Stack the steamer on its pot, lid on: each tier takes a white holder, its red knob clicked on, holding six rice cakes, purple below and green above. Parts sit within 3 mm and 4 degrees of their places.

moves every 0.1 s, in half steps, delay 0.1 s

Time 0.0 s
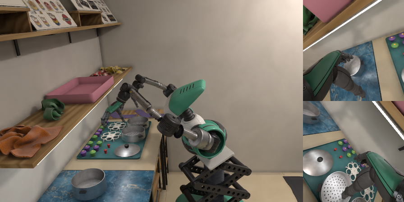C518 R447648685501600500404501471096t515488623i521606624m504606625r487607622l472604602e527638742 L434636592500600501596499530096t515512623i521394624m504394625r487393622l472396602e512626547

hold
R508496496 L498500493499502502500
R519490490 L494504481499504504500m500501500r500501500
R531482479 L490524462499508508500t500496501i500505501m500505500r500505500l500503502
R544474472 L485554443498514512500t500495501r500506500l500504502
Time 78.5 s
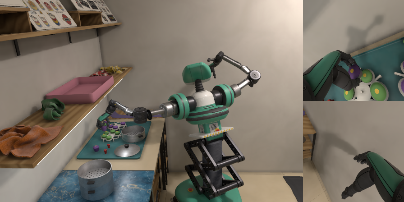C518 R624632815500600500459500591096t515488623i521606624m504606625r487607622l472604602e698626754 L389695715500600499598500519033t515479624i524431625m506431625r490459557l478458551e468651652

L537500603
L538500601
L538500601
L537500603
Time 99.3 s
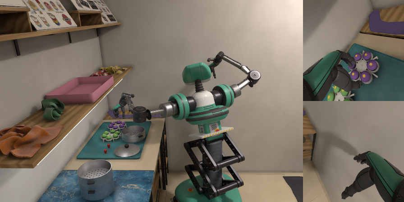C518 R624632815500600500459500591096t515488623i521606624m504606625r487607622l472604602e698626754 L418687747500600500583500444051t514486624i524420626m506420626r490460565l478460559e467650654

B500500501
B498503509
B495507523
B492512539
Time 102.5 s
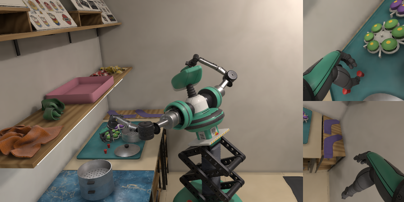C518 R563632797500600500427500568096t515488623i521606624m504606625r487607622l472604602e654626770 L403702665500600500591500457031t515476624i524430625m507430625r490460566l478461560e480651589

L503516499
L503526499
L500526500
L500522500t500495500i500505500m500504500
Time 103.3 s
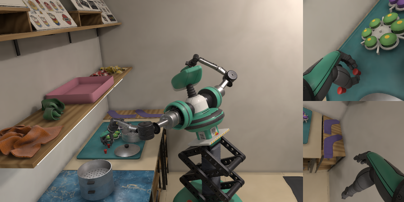C518 R563632797500600500427500568096t515488623i521606624m504606625r487607622l472604602e654626770 L404708665500600500591500458023t515472624i524435625m507434625r490460566l478461560e480651589

Lt500497500i500505500m500504500
Lt500497500i500505500m500504500
Lt500499500i500501500m500504500
L501490503t500501500m500505500
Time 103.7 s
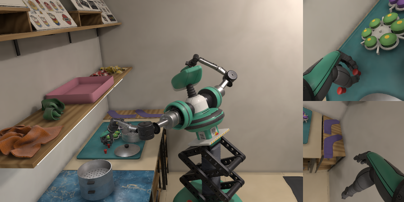C518 R563632797500600500427500568096t515488623i521606624m504606625r487607622l472604602e654626770 L404708665500600500591500458016t515470624i524440626m507439625r490460566l478461560e480651589

L501472509t500496499i499504499m499501500
L503458533500498500500t501486496i499508498m499504498r500500498l501499498
L503454567500494500500t501485496r500500497
L506460596500492500500t502484495i499508497m500505497r500500497l501500497
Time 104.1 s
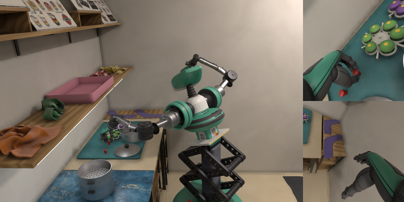C518 R563632797500600500427500568096t515488623i521606624m504606625r487607622l472604602e654626770 L404702670500600500591500459013t515469624i524441626m506440625r490460565l479461559e478652590

L505468610500492500500t502484495i498509497m500506497r500500497l501500497
L505476615500492500500t502483495i498510497m500507497r500500497
L507484615500492500500r500500497l500500498e447518592
L507492615499492502500r500500497l500500498e454512598
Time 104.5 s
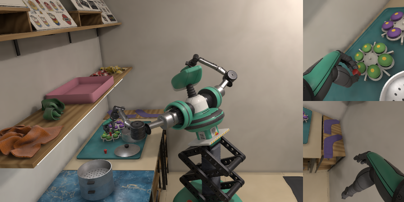C518 R563632797500600500427500568096t515488623i521606624m504606625r487607622l472604602e654626770 L405696694501600500593500464012t515468624i524441626m506440625r490460561l479460556e466657606

L507496615499492502500e460510603
L507498615500494500500t503481493i497512495m499509496r500499497l500499498
L504498617500492500500t503479493i497513495m499510496l500499498
L506500617501492503500t503478492l500499498
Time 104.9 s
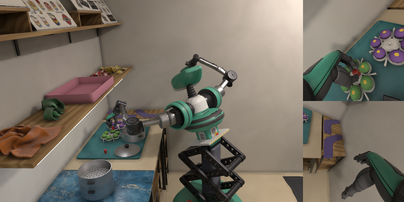C518 R563632797500600500427500568096t515488623i521606624m504606625r487607622l472604602e654626770 L406695718501600500595499469012t515468624i524441626m506440625r490460558l479460553e457660628

L507504615501492503500r499499499
L506508611501492503500l500499499
L505510608499492502500e516492612
L505512591r500499499
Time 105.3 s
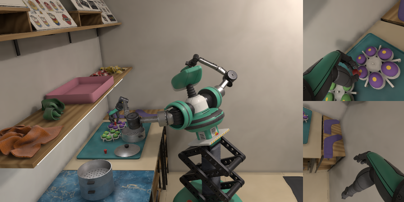C518 R563632797500600500427500568096t515488623i521606624m504606625r487607622l472604602e654626770 L407696743501600500597499476012t515468624i524441626m506441625r490459557l478459551e456661653

L503514561501496503500
L502514530
L498508510
hold
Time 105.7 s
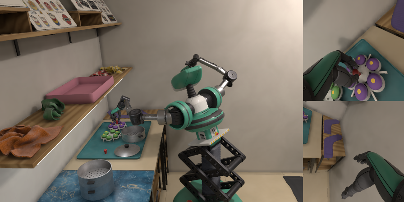C518 R563632797500600500427500568096t515488623i521606624m504606625r487607622l472604602e654626770 L408699755500600500598500478012t515468624i524441626m506441625r490458556l478458551e460660668

hold
hold
hold
hold
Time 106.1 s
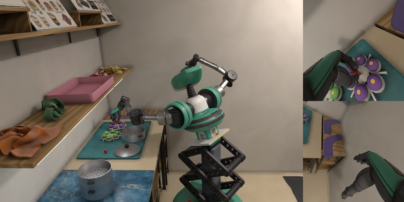C518 R563632797500600500427500568096t515488623i521606624m504606625r487607622l472604602e654626770 L407699755500600500598500478012t515468624i524441626m506441625r490458556l478458551e460660669

hold
L501498498
hold
hold
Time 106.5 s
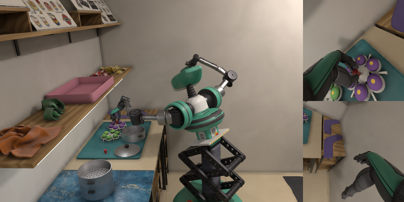C518 R563632797500600500427500568096t515488623i521606624m504606625r487607622l472604602e654626770 L407699755500600500598500478012t515468624i524441626m506441625r490458556l478458551e460660668

hold
L499504502503500503500
L501510504504500506500
L501510503502500505500
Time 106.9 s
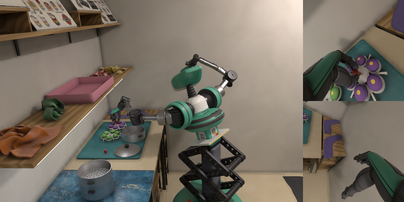C518 R563632797500600500427500568096t515488623i521606624m504606625r487607622l472604602e654626770 L407699755499600501598501478012t515468624i524441626m506441625r490458556l478458551e460660668

L502508501
L500510500
L500512500
hold
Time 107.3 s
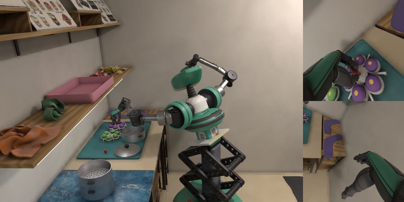C518 R563632797500600500427500568096t515488623i521606624m504606625r487607622l472604602e654626770 L407702755496600502597504478012t515468624i524441626m506441625r490458556l478458551e460662667

hold
hold
hold
Li497514494r500499499
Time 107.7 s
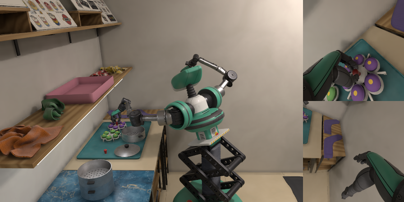C518 R563632797500600500427500568096t515488623i521606624m504606625r487607622l472604602e654626770 L407703755496600502597504478012t515468624i524441626m506441625r490458556l478458551e460662667

L501502498m500510495
L501508498t503477491
L500514500502500501500
L500514500
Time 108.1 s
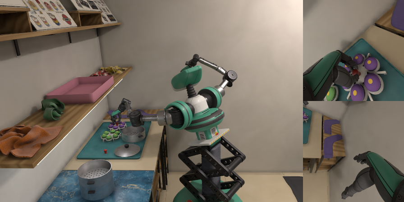C518 R563632797500600500427500568096t515488623i521606624m504606625r487607622l472604602e654626770 L407704755496600502597504478012t515468624i523441625m506441625r490457556l478458551e460662667

L501518498
L501524498
L500526500
hold
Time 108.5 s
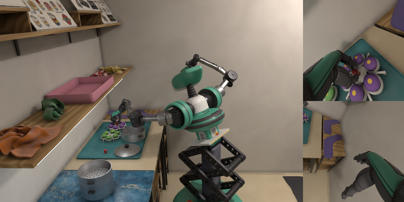C518 R563632797500600500427499568096t515488623i521606624m504606625r487607622l472604602e654626770 L407704755495600503597505478012t514467624i523441625m506440624r490457556l478458551e460663667

hold
L499500497498500499500t504478493
L499476491500500500500
L498442465502496501500t504480493i498514495m500509496e487474465
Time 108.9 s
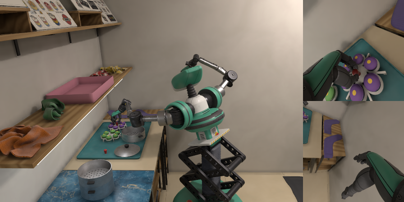C518 R563632797500600500427500568096t515488623i521606624m504606625r487607622l472604602e654626770 L407704755496600503597505478012t515468624i523441625m506440625r490457556l478458551e460663667

L498414435502490501500
L498418408502486501500t503480493i498513495
L495436392500484500500
L492456382498482499500
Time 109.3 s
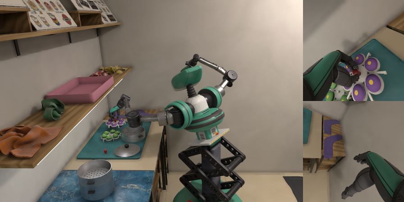C518 R563632797500600500427500568096t515488623i521606624m504606625r487607622l472604602e654626770 L407689740494600504599506486012t515468624i525442625m507440625r490457556l478458551e456658655

L493466380499480497500m499508496
L494474376499480497500e505488404
L495474375499482497500e511486406
L497476375498482499500e518488404
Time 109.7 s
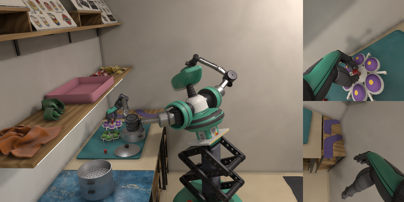C518 R563632797500600500427500568096t515488623i521606624m504606625r487607622l472604602e654626770 L405683714494600503600506500012t515468624i525442625m507441625r490457556l478458551e456657635

L497480375498480499500
L497480375501480498500
L497480373501480498500
L497480373498480499500
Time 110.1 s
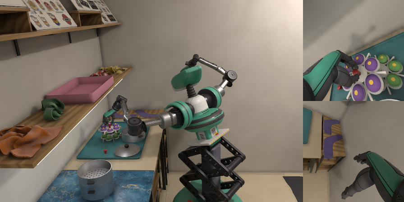C518 R563632797500600500427500568096t515488623i521606624m504606625r487607622l472604602e654626770 L405679688494600502599505514012t515468624i525442625m507441625r490457556l478458551e461655615

L497478375498480499500
L498480376499482497500
L498480376499482497500
L498482376498480499500
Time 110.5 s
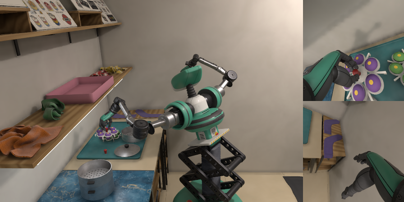C518 R563632797500600500427500568096t515488623i521606624m504606625r487607622l472604602e654626770 L404675661495600501596505527012t515468624i525442625m507441625r490457556l478458551e471652598

L498480378500480500500
L500480377500480500500
L500480377498480499500e557500455
L500482377498482499500
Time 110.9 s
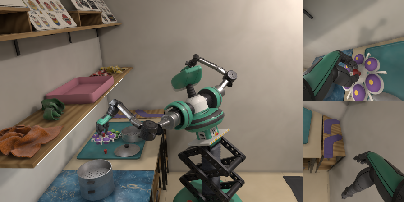C518 R563632797500600500427500568096t515488623i521606624m504606625r487607622l472604602e654626770 L404672634495600500591505541012t515468624i525442625m507441625r490457556l478458551e484650586

L500482377500482500500
L502482377500480500500
L502480377498480499500
L502480377498482499500
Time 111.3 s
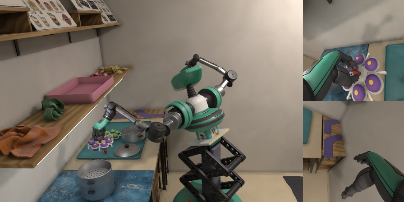C518 R563632797500600500427500568096t515488623i521606624m504606625r487607622l472604602e654626770 L405668608495600500584504554012t515468624i525442625m507441625r490457556l478458551e495650578

L502482377500482500500
L502488377500480500500e525504490
L503494375498480499500t504480493m499507497
L505496376498480499500
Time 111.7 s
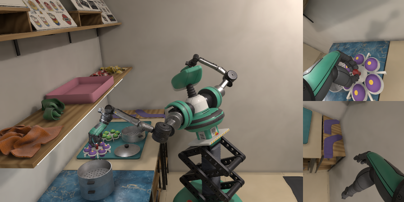C518 R563632797500600500427500568096t515488623i521606624m504606625r487607622l472604602e654626770 L405666581496600499576503565012t515468624i525442625m507441625r490457556l478458551e502649575

L505496376497480501500
L506498379499482502500
L506500389500484500500
L504504418498486499500
